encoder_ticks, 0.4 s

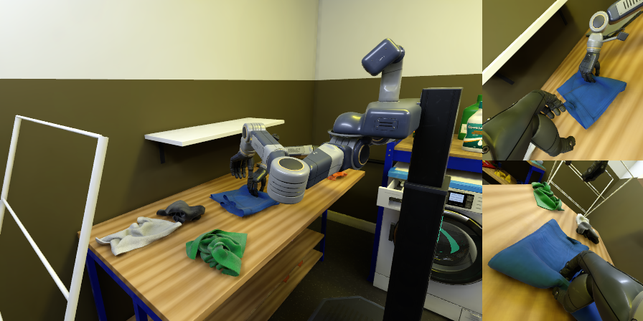R joints 12 63 -72 54 94 -58 -57, 566 56 820, 2 13 -99, 12 98 13, 8, tips 18 30 123, 21 54 125, 5 54 124, -13 53 122, -28 53 109. L joints 79 88 -77 111 90 -65 8, 454 271 1000, 0 -3 -100, -91 42 -1, 50, tips 15 -14 124, 21 -79 125, 4 -79 125, -12 -80 121, -28 -82 109. Torso joints 532. Base. Camera -182 1013 1354, 64 -72 -28, -75 -66 -3
2184,2769,1232,2657,3116,1385,1403,8,18,30,123,21,54,125,5,54,124,-13,53,122,-28,53,109,2950,3050,1177,3310,3069,1303,2133,50,15,-14,124,21,-79,125,4,-79,125,-12,-80,121,-28,-82,109,532,0,0,2048

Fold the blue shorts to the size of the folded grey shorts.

2182,2767,1230,2652,3114,1384,1403,0,21,70,103,18,23,111,6,36,118,-12,41,119,-28,49,109,2949,3050,1177,3309,3069,1303,2133,50,15,-14,124,21,-80,125,4,-80,125,-12,-79,121,-28,-82,109,532,0,0,2048
